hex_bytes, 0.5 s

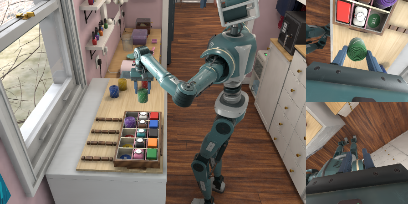R 314 418 1686, -1 100 0, 47 0 88, 30. L -53 698 1122, 0 100 1, -100 0 5, 53. Base. Camera 843, 0 56 83, 100 0 0

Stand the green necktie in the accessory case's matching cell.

800800800800800800B92BD5A3B81C8008008008E7800800800
